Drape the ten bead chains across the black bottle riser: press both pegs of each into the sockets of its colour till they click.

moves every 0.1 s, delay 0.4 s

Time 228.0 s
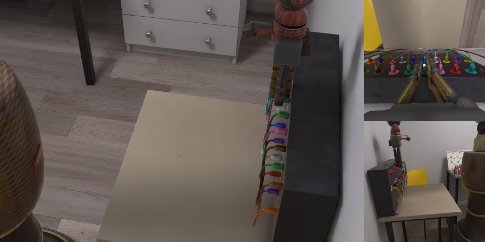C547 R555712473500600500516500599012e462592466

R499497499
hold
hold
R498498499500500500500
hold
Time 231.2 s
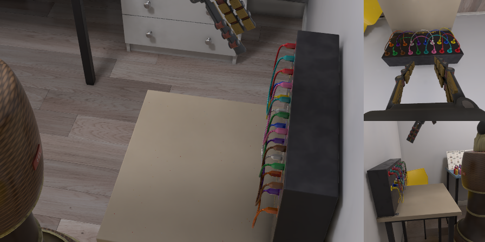C547 R530671475553584490519500598060e406556466

hold
R498498499
hold
R498498499
hold
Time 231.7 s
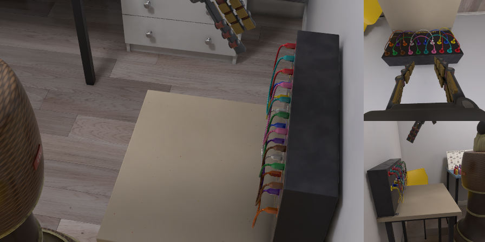C547 R530671475554584490519500598060e405556466

hold
hold
hold
hold
hold
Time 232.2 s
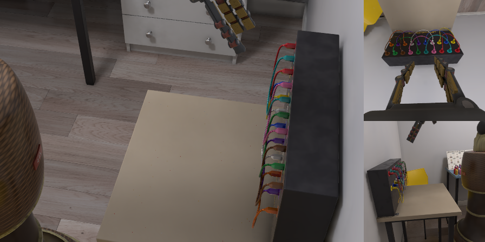C547 R529671475554584490519500598060e405556466

hold
hold
hold
hold
hold
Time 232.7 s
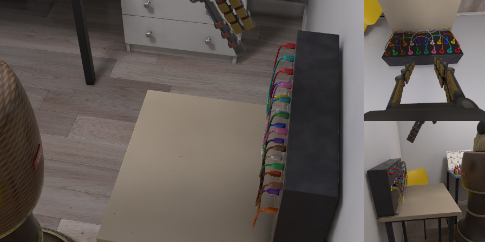C547 R529671475554584490519500598060e405556466

done
